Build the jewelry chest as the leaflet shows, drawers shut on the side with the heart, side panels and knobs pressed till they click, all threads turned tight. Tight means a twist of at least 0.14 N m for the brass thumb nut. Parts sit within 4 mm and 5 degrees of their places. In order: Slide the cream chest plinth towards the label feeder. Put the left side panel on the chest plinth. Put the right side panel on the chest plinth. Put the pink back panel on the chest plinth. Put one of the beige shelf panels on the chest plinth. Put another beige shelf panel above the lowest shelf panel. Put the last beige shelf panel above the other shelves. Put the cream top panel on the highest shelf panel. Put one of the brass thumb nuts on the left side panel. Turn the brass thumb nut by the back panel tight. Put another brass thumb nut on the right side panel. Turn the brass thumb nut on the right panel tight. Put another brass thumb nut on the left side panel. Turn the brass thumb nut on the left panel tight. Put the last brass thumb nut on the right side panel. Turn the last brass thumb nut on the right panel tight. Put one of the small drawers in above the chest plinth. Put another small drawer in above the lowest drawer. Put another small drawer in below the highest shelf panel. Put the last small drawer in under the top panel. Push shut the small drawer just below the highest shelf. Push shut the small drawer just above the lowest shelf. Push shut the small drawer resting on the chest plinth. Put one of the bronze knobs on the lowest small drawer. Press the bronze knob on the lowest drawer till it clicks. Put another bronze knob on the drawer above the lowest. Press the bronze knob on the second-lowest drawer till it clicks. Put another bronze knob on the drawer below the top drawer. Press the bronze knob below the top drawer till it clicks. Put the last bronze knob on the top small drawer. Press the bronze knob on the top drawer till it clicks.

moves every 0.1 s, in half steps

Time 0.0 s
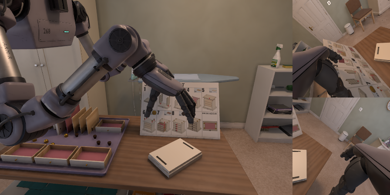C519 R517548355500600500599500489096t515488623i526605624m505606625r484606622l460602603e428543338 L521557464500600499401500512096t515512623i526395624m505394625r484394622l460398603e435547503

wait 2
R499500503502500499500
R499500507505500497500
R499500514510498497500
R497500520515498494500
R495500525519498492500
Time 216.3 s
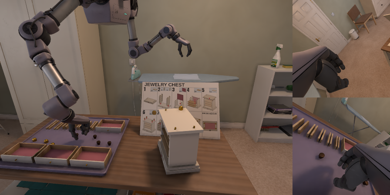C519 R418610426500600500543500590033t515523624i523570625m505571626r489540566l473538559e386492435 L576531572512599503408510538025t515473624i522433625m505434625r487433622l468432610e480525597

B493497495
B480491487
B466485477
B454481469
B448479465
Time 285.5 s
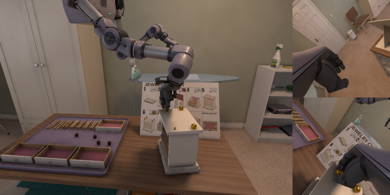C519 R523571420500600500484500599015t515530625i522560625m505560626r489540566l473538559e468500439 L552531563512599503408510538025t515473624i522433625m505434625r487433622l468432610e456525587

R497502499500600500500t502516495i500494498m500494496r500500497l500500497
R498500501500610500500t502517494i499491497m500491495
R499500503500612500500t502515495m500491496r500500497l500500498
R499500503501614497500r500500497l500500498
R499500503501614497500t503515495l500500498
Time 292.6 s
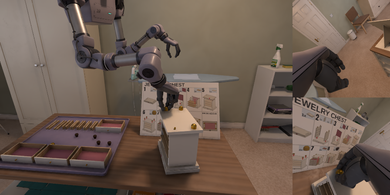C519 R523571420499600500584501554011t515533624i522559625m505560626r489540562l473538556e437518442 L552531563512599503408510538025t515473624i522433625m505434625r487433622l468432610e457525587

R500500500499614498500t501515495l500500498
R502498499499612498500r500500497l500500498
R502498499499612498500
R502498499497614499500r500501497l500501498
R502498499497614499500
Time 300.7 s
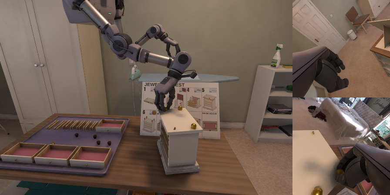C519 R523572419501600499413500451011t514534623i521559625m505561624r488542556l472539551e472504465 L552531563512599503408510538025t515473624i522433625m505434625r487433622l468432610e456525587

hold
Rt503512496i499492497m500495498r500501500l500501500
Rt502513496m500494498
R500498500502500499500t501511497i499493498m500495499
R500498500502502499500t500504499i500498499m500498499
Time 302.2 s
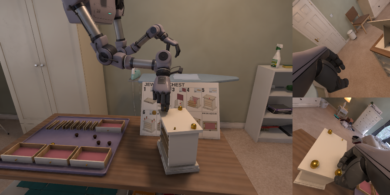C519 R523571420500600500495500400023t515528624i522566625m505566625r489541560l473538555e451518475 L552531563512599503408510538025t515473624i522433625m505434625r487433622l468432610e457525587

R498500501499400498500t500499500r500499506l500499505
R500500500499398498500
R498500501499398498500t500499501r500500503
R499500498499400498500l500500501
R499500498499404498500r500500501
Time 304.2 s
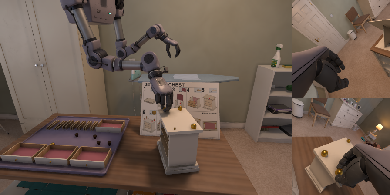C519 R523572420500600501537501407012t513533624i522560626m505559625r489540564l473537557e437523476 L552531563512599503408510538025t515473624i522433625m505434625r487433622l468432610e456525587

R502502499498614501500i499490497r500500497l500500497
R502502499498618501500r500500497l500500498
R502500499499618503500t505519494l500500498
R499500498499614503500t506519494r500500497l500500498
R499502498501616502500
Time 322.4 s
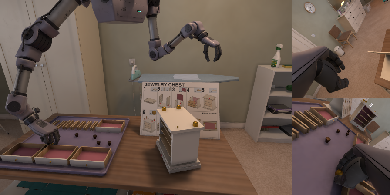C519 R384618422500600500599500489016t515528625i522561625m505557626r489540566l473537559e380497446 L602531505512599498428510569025t515473624i522433625m505434625r487433622l468432610e521525562

Rt500509498i500495499m500498498r500500498l500500499
Rt501514496i499493498m500496497r500500497l500500497
Ri500495499r500500497
Rt501512497i500494499r500500497l500500497
Rt501511497m500495498r500500497l500500498
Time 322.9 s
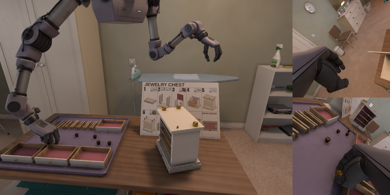C519 R384618422500600500599500489012t515531624i521559625m505558625r489540562l473537556e380497446 L602531505512599498428510569025t515473624i522433625m505434625r487433622l468432610e521525562

Rr500500497l500500498
Rr500500497l500501498
hold
R500498500r500501497l500501498
R499482498
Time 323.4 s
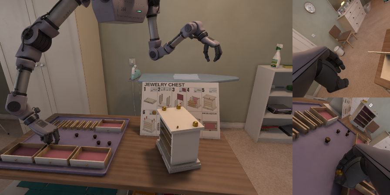C519 R384618422500600500599500489012t515531624i521559626m505558625r488541558l473538553e380497446 L602531505512599498428510569025t515473624i522433625m505434625r487433622l468432610e521525562

R503460496501496502500
R510438490499488503500i499494497r500501499l500501499
R526424481500482500500
R545422469501478497500
R558428460501478497500
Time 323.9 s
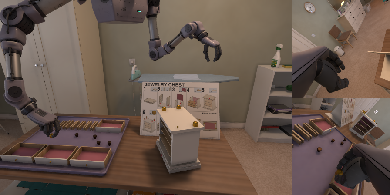C519 R389602418499600500600501500012t515531624i521559625m505558625r488542556l472539552e369478440 L602531505512599498428510569025t515473624i522433625m505434625r487433622l468432610e521525562

R568438454500476500500
R573446450500476500500
R577452445499476498500
R579456444501476497500
R579462444502476499500
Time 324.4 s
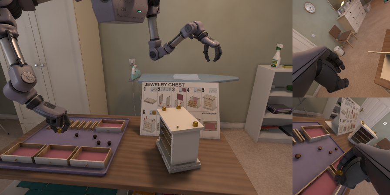C519 R410587403500600500597500524012t515531624i521559625m505558625r488542556l472540552e372465422 L602531505512599498428510569025t515473624i522433625m505434625r487433622l468432610e521525562

R581464443500476500500
R582466442500476500500
R580470441499478498500
R584472441499478498500
R582472442500478500500
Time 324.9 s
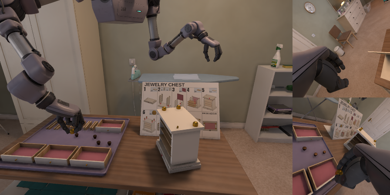C519 R432578388500600500590500544012t515531624i521559625m505558625r488542556l472540552e378469416 L602531505512599498428510569025t515473624i522433625m505434625r487433622l468432610e521525562

R582474442498478501500
R583476439498476501500
R584478441499476498500
R584478441499476498500
R585478438500476500500
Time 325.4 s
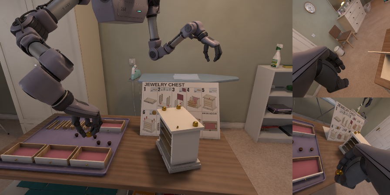C519 R454572372501600500578500563012t515531624i521559625m505558625r488542556l472540552e394490416 L602531505512599498428510569025t515473624i522433625m505434625r487433622l468432610e521525562

R583482439498478501500
R586482440498476501500
R584482441498476501500
R585482438498476501500
R577486445500476500500
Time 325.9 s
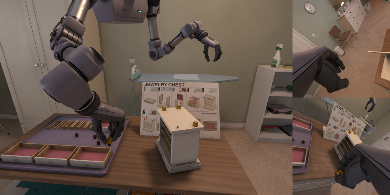C519 R476567355501600500563500578012t515531624i521559625m505558625r488542556l472540552e431500408 L602531505512599499428510569025t515473624i522433625m505434625r487433622l468432610e521525562

R553490467500484500500
hold
R496504500
R497502499498500501500
Ri499493498m500496499r500501499l500501499
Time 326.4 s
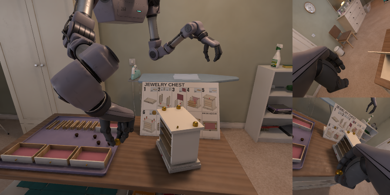C519 R480566353500600500559500581012t515531624i521559625m505558625r488542556l472540551e444497404 L602531505512599498428510569025t515473624i522433625m505434625r487433622l468432610e521525562

hold
hold
hold
B500504503
R500500500 B502515511
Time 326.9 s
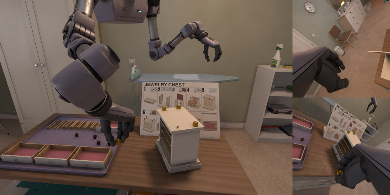C519 R481566353500600499558500581012t515531624i521559625m505558625r488543555l472540551e445497404 L602531506512599498428510568025t515473624i522433625m505434625r487433622l468432610e522525562

B504531522
B506545532
B507554538
B507554538
B506548534
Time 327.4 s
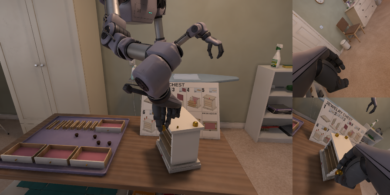C519 R515567372500600500549500587012t515531624i521559625m505558625r488543555l472540551e474497418 L619530537512599500421510560025t515473624i522433625m505434625r487433622l468432610e532525584

B505537527
B503521515
hold
hold
hold
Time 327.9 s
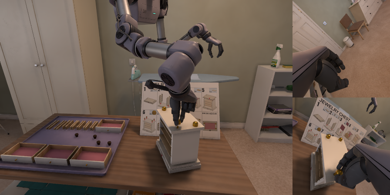C519 R530566381500600499545501589012t515531624i521559625m505558625r488543555l472540551e486497426 L625531551512599500418510556025t515473624i522433625m505434625r487433622l468432610e536525595

hold
hold
hold
R502508504
R502516508
R501518506
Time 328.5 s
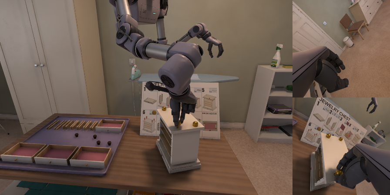C519 R530568382500600500545500589012t515531624i521559625m505558625r488543555l472540551e487498426 L625531552512599500418510556025t515473624i522433625m505434625r487433622l468432610e536525594

R500512500
R502508499
R503508501
hold
hold
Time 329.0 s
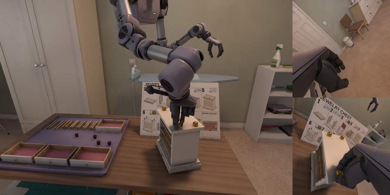C519 R530571382500600500545500589012t515531624i521558625m505557625r488543555l472540551e489497426 L625531552512599500418510556025t515473624i522433625m505434625r487433622l468432610e536525594

hold
R500502500t501515496i499492497m500494497
R500504500500508500500t501516495i499491497
R502506499500544500500t501517495i499490497m500493497
R502504499500584500500
R500504500500606500500
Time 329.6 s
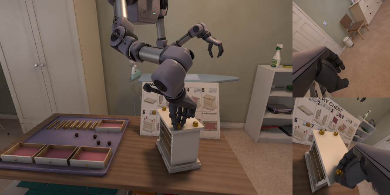C519 R530571382499600499570501572011t515531624i521559625m505557625r488543555l472540551e476501428 L625531552512599500418510556025t515473624i522433625m505434625r487433622l468432610e536525595

R500504500499610498500
R500504500499610498500
R500504500499606498500
R500504500501606497500
R500504500498606496500
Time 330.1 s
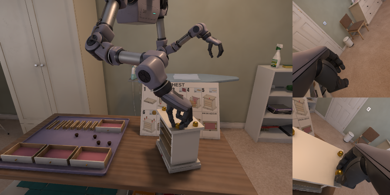C519 R531571382499600501598502482011t514531624i521558625m505557625r488543555l472540551e450507439 L625531552512599500418510556025t515473624i522433625m505434625r487433622l468432610e536525595

R500504500497608499500
R500504500497608499500
R500504500497610499500
R500504500497612499500
R500504500498612501500
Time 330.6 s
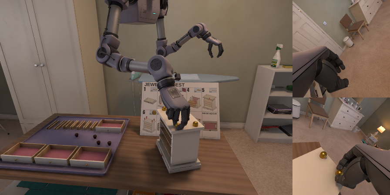C519 R531571382500600501540500408011t514531624i521558625m505557625r488543555l472540551e458518457 L625531552512599500418510556025t515473624i522433625m505434625r487433622l468432610e536525594

R498504501498612501500t504517495i499490496
R498504501499612503500
R498504501501610502500
R498504501501610502500
R499504503499610503500
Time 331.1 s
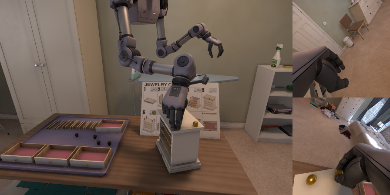C519 R530571381501600500444501417011t515531624i521558625m505557625r488543555l472540551e485520459 L625531552512599500418510556025t515473624i522433625m505434625r487433622l468432610e536525594

R499502503499612503500
R499502503501610502500
R501502502501610502500
R501502502501610502500
R499502503501576502500
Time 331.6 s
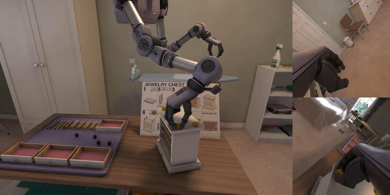C519 R530571381500600499400500502011t515532624i521558625m505557625r488543555l472540551e508505445 L625531552512599500418510556025t515473624i522433625m505434625r487433622l468432610e536525594

hold
R499502503502508499500
hold
hold
R501502502501502502500t501514496i499490497m500495498
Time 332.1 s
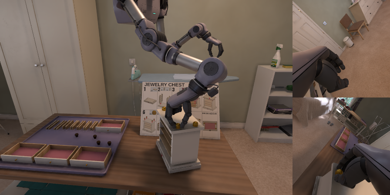C519 R530571382500600500401500517011t516532624i521558625m505557625r488543555l472540551e511501442 L625531552512599500418510556025t515473624i522433625m505434625r487433622l468432610e536525594

Rt500506499i500496499m500498499
R503498501500504500500t500499500i500500499m500501500
R502494499500496500500i500500499
R504494498500458500500t500499500i500500499
R504496498500416500500t500499500i500501500m500500499
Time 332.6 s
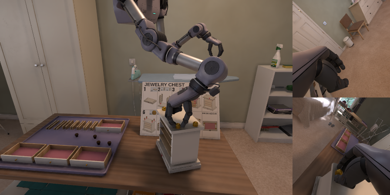C519 R530570381500600500400500507015t516530624i522561625m505560626r488543555l472540551e510503444 L625531551512599500418510556025t515473624i522433625m505434625r487433622l468432610e536525594

R501498502499392498500t500498500i500501500m500501499
R502498499499388498500t500495500i501506500m500506499r500499502l500499502
R502498499498390501500t500496500i501506500m500509499r500498506l501498505
R500500500498390501500t500499500i500504500r500497507l501497505
R498502501499388498500m500502500r500498506l500498505
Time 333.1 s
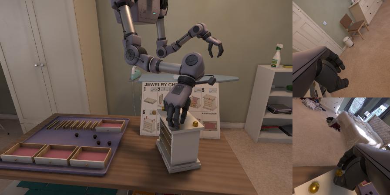C519 R531570382499600500441500419027t516526624i522567625m505568625r489541561l473538555e487519459 L625531552512599500418510556025t515473624i522433625m505434625r487433622l468432610e536525595

R498502501499390498500r500499505l500500504
R500500500499388498500t499500500l500500503
R498500501502388499500
R498500501502386499500l500500501
R498500501501388497500
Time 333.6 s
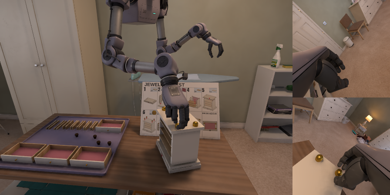C519 R531570382498600500527500404026t515527624i522567625m505567625r489540565l473537559e460519458 L625531552512599500418510556025t515473624i522433625m505434625r487433622l468432610e536525595

R498500501501388497500
R497500499503390496500
R498500496504394498500
R497500495504398498500
R498498496504398498500
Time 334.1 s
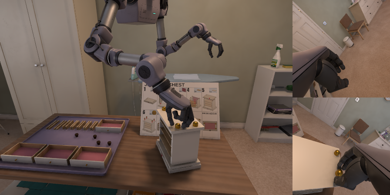C519 R530571382499600499598501480026t515527624i522567625m505567625r489540566l473538559e449507440 L625531552512599500418510556025t515473624i522433625m505434625r487433622l468432610e536525595

R498498496504396498500
R501496497504394498500
R501496497503392501500
R501498497503388501500
R502498499504388503500
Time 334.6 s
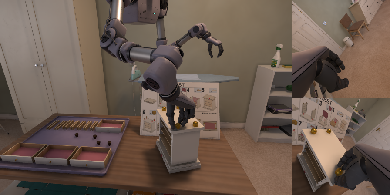C519 R530571381500600498571501571026t515527624i522567625m505567625r489540566l473538559e474501428 L625531552512599501418510556025t515473624i522433625m505434625r487433622l468432610e536525594

R502496504504420503500
R503494505504462503500
hold
hold
hold
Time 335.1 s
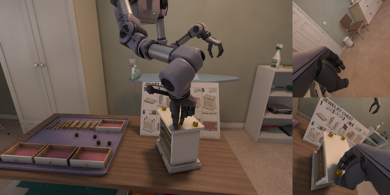C519 R530570382500600499542501591026t515527624i522567625m505567625r489540566l473538559e490496426 L625531552512599500418510556025t515473624i522433625m505434625r487433622l468432610e536525594

hold
R501502502t500503500i500498500m500499501
R501506502502502499500t500505500i500495500m500496501
R500506500502504499500t500505500m500495500
R500502500500506500500t500505500i500495500m500494500
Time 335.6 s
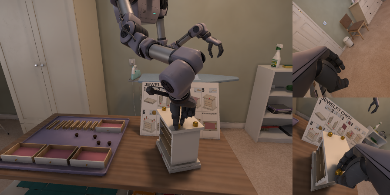C519 R530571382500600500543500590018t515530625i522563625m505563625r489540566l473538559e491496426 L625531552512599500418510556025t515473624i522433625m505434625r487433622l468432610e536525594

Rt500499500i500495500m500494500
R500502500500510500500i500495500m500495500
R501502497500548500500i500495500m500499500
R499502498498586501500t501506499i500498499m500498499
R496500502500606500500t501513497i500495498m500496498r500501498l500500498
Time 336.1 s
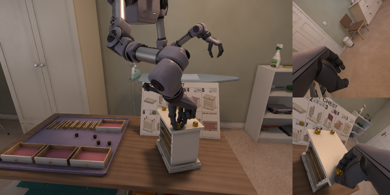C519 R530571382499600499577502564013t515531624i522560626m505559626r489540566l473538559e476501428 L625531552512599500418510556025t515473624i522433625m505434625r487433622l468432610e536525595

R498500501501610497500t502518494i499492496m500492496r500500497
R500500500499608498500t502517495i499491497m500491496r500500497l500500497
R501500502499606498500t502516495r500500497
R501498502498606496500r500500497l500500498
R501498502498604496500r500500497l500500498
